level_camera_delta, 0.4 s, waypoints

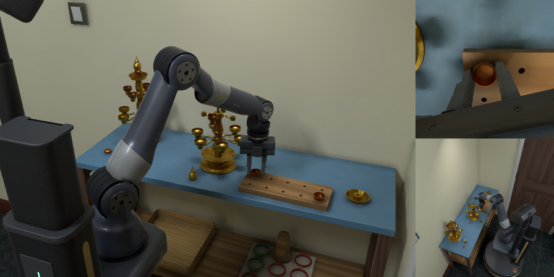R 152 738 1192, 0 100 0, 99 0 -12, 33. Base. Camera 774, -1 46 89, 100 1 0

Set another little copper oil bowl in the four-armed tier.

R500498500500500500467 B500500500
